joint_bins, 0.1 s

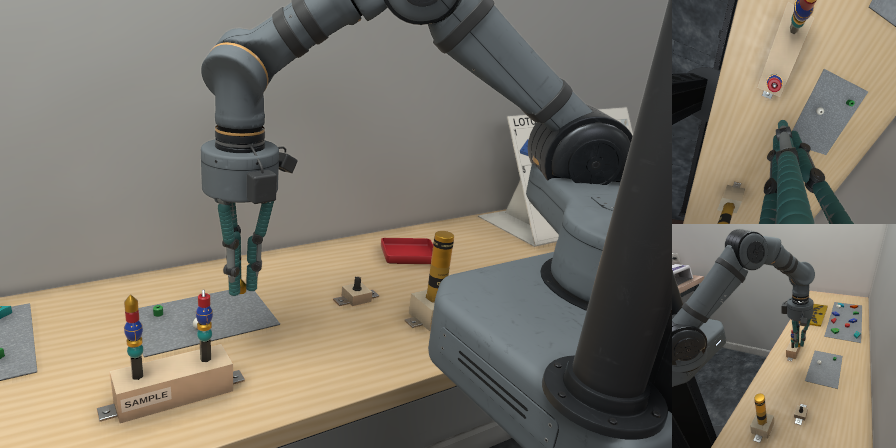R joints 27 -87 43 84 -16 62 -114, 417 299 989, 0 1 -100, 40 92 1, 15. Torso joints 832. Camera -275 536 1393, 80 -45 -39, -47 -88 6

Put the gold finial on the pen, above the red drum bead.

118 132 122 125 124 138 104 22 128
